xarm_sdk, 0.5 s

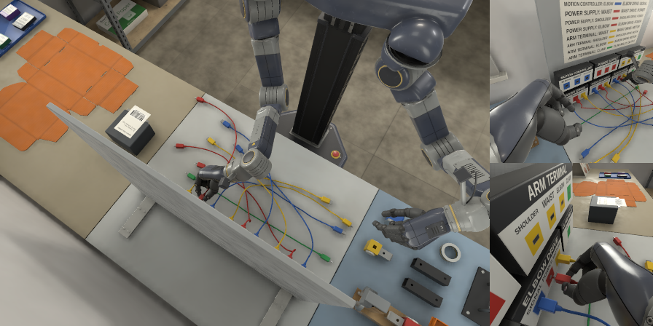R 578 -114 78, 60 -4 -80, -8 -100 -1, 2, tips 16 35 124, 16 58 125, 6 45 63, -10 43 56, -22 42 51. L 424 356 271, -3 -61 -79, -95 26 -17, 12, tips 14 -28 124, 15 -66 126, 6 -43 74, -10 -40 66, -22 -39 60. Base. Camera 739 180 1056, -31 -23 -92, -54 84 -3
right.set_servo_cartesian([578.1, -113.8, 78.0, -179.1, -36.9, -4.9])
right.set_gripper_position(15)
right.move_thumb(15.7, 34.7, 123.8)
right.move_index(16.4, 58.1, 125.4)
right.move_middle(6.4, 44.9, 62.7)
right.move_ring(-10.1, 43.2, 55.6)
right.move_little(-21.9, 41.6, 51.0)
left.set_servo_cartesian([424.0, 356.0, 270.8, -167.8, -36.3, -112.5])
left.set_gripper_position(102)
left.move_thumb(14.5, -28.1, 124.3)
left.move_index(14.9, -65.9, 125.7)
left.move_middle(6.4, -43.4, 74.3)
left.move_ring(-10.2, -40.0, 66.0)
left.move_little(-21.6, -38.6, 59.8)
base.move(0.0, 0.0, 0.0)

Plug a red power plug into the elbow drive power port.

right.set_servo_cartesian([584.1, -114.6, 78.0, -178.8, -37.1, -4.0])
right.set_gripper_position(1)
right.move_thumb(18.1, 50.6, 118.1)
right.move_index(18.9, 42.1, 119.0)
right.move_middle(6.4, 44.9, 62.6)
right.move_ring(-10.2, 43.5, 55.3)
right.move_little(-21.2, 40.9, 51.1)
left.set_servo_cartesian([424.1, 356.1, 270.8, -167.8, -36.3, -112.5])
left.move_thumb(14.0, -27.5, 123.8)
left.move_index(14.7, -66.2, 125.6)
left.move_middle(6.4, -43.1, 74.1)
left.move_ring(-10.3, -39.9, 66.0)
left.move_little(-21.1, -38.6, 59.3)
